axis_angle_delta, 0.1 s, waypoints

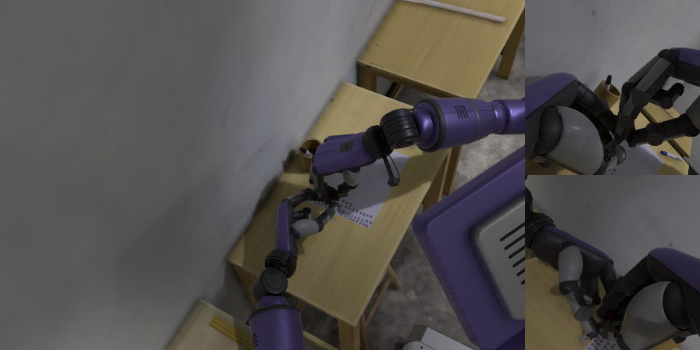R 674 -298 827, 5 15 -99, 93 34 10, 0, tips 25 70 216, 42 95 220, 10 85 214, -17 76 98, -39 73 89. L 675 -286 786, -47 -84 -28, -87 49 0, 7, tips 25 -70 216, 41 -103 219, 11 -104 219, -18 -75 98, -39 -73 89. Camera 194 469 2432, 37 -39 -85, -85 -51 -14

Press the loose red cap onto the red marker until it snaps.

right position: -0.1 -0.2 0.2; rotation: -0.32 0.95 0.00 0.9; thumb: 0.3 1.5 -0.5; index: -0.3 -1.1 -0.4; middle: 0.1 0.1 0.2; ring: 0.0 0.0 0.0; little: 0.1 0.0 0.0
left position: -0.2 -0.1 0.1; rotation: -0.66 -0.04 -0.75 0.2; gripper: 0.0; thumb: 0.1 -1.5 -0.5; index: -0.1 0.8 -0.2; middle: -0.1 0.9 -0.4; ring: 0.0 -0.1 -0.1; little: 0.1 0.0 0.0
